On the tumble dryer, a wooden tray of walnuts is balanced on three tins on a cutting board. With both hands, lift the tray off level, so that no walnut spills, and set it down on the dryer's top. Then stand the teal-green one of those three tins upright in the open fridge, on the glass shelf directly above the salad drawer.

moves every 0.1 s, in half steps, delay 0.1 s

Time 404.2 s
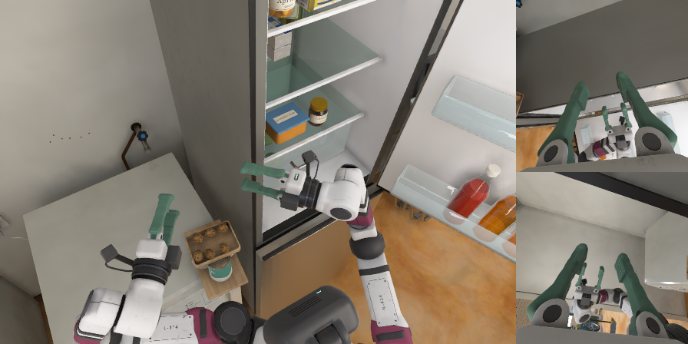C552 R493658365405500531500600500046e572712350 L455657346508500600500400500046e418707293

R502536500e500538500 L500536500e502538498
R502536500e500536500 L500536500e502538498
R500538500e500540500 L502538500e500540500
R500538500e500538500 L502538500e500538500
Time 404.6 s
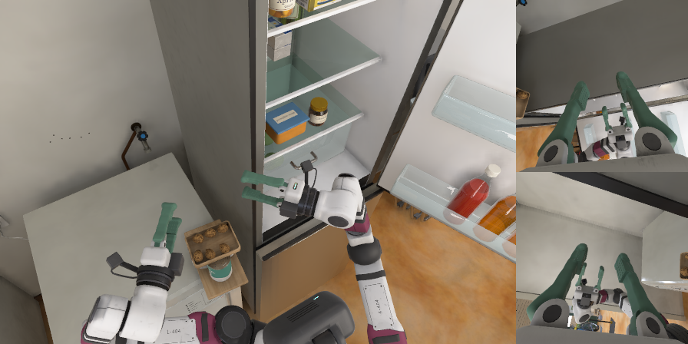C552 R493666365405500531500600500046e572720350 L455666346508500600500400500046e418716293

R500538500e500540500 L500538500e498538502
R500536500e500538500 L500536500e500538498
R500536500e500538500 L500536500e501538496
R502538498e500540500 L500538498e500540500
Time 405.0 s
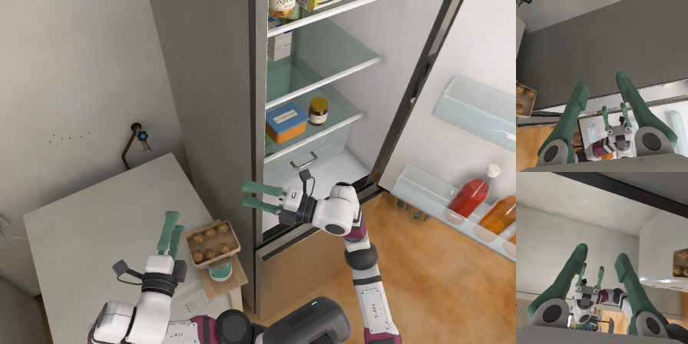C552 R493675365405500531500600500046e572729350 L455675346508500600500400500046e418724293

R502538498e500540500 L500540498e498540502
R500536500e500538500 L500538500e500538498
R500538500e500540500 L500538502e500538498
R500538500e500540500 L500538500e500538498
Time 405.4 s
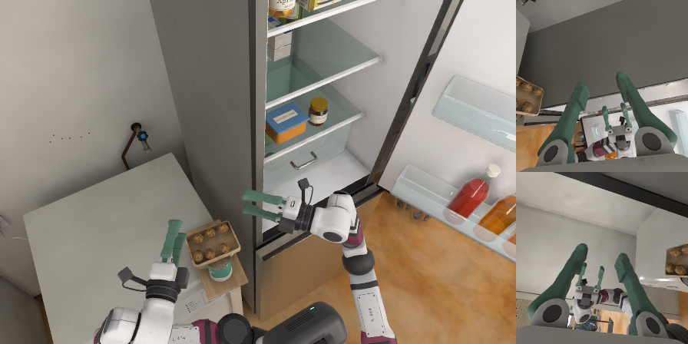C552 R493684364405500531500600500046e572737350 L455684346508500600500400500046e418733293

R500534500e500536498 L502534500e503536491
R500524500e499526496 L502524500e509532480
R502516500e500518498 L500516498e506520485
R502506498 Le502510498
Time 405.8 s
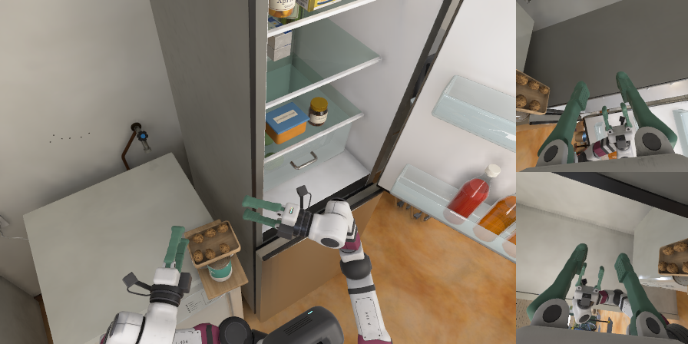C552 R493690365405500530500600500046e572743349 L455690346508500600500400500046e419740290

hold
hold
hold
hold
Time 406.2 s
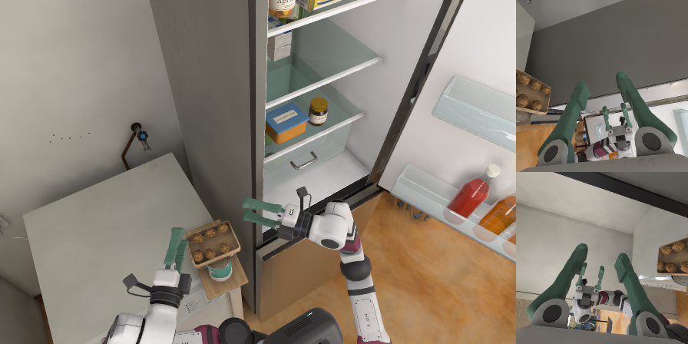C552 R493690365405500531500600500046e572743349 L455690346508500600500400500046e419740290

hold
R500506500 L502504500
R500514500e500516500 L502512500e500512502
R500522500e500524500 L500522500e500524498
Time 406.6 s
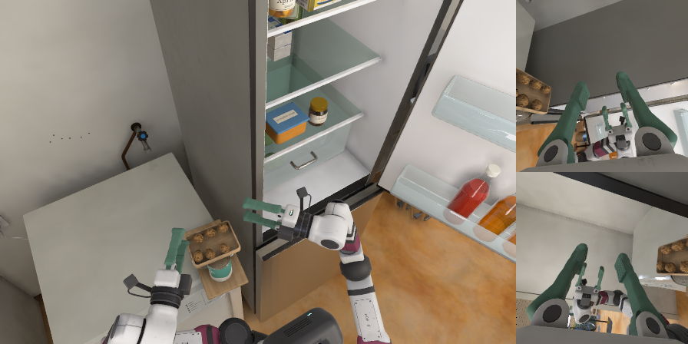C552 R493691365405500531500600500046e572745350 L456691346508500600500400500046e419741291

R500530500e500530498 L500530500e502532498
R500536498e500538500 L500538500e499538504
R500544498e500546502 L500546500e494544515
R500548500e501548504 L500546500e495544517
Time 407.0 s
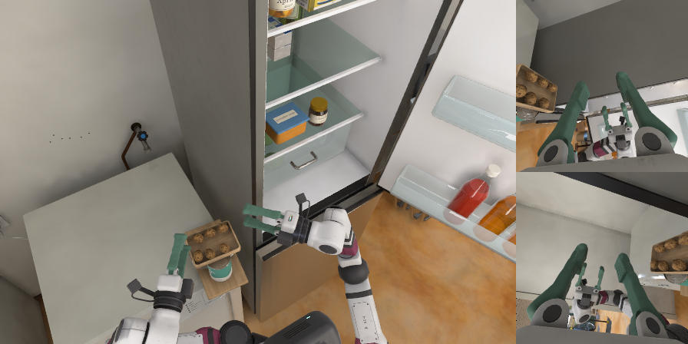C552 R493701364405500531500600500046e572753350 L456701346508500600500400500046e418749292

R500542502e500544502 L500542502e497540509
R500538500e500538500 L500538500e500538500
R502536498e500538500 L500538498e500538500
R500536498e500538500 L500536500e502538498
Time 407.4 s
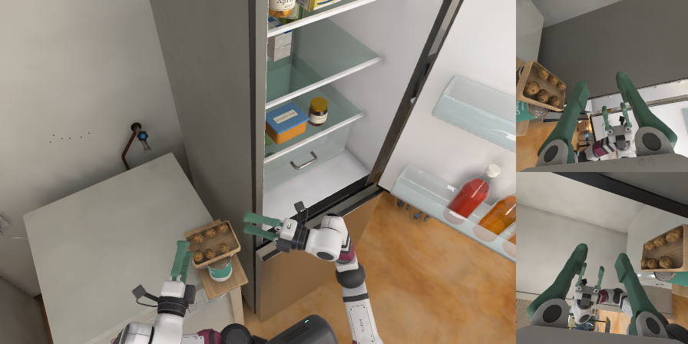C552 R493709364405500531500600500046e572762350 L455709346508500600500400500046e418758293

R500538500e500540500 L500538502e500538500
R500538502e500540500 L500538500e500538500
R500536502e500538500 L500536498e500538498
R500536500e500538500 L500536500e501538496
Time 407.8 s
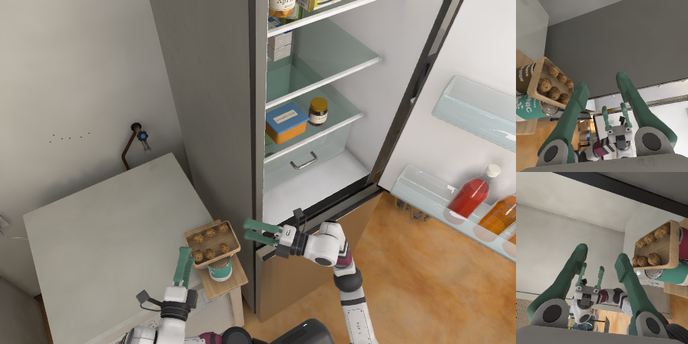C552 R493719365405500531500600500046e572771350 L455719346508500600500400500046e418766293

R502538498e500540500 L500540500e500540500
R502538500e500540500 L500538500e500540500
R500538500e500538500 L502536500e502538498
R500540500e500542500 L502540500e500538502
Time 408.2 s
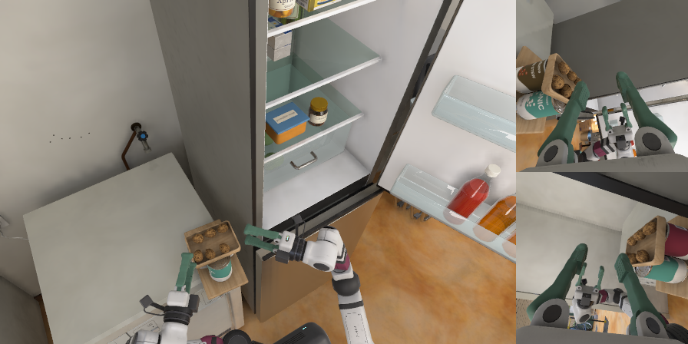C552 R493726365405500531500600500046e572779350 L455726346508500600500400500046e418775293

R500538500e500540500 L500538500e500540502
R500538500e500540500 L500538500e500540500
R500536498e500538500 L500536500e501538496
R500536500e500538500 L500536500e502538498
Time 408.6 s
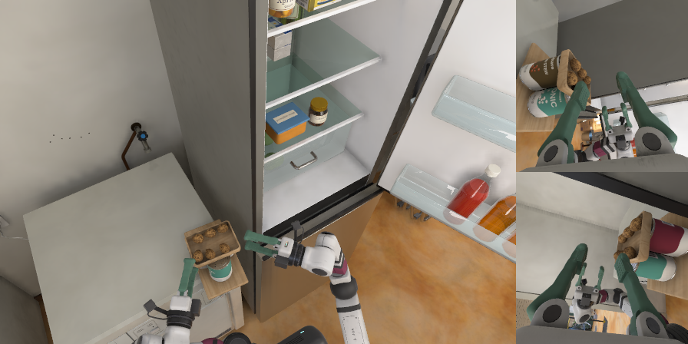C552 R493735364405500531500600500046e572788350 L455735346508500600500400500046e418784293

R500536500e500538500 L500538500e500538498
R500538500e500540500 L500538500e500540500
R502538500e500540500 L500538498e500540500
R502538500e500540500 L502538498e500540500
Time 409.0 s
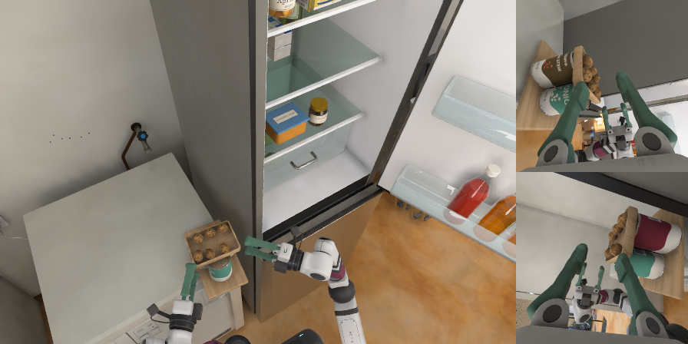C552 R493744365405500531500600500046e572796350 L455744346508500600500400500046e418792293

R500538500e500540500 L502538500e500538502
R500538500e500540500 L500536500e500538500
R500532500e500534498 L500532500e503536491
R500522500e499524496 L500524500e509530480
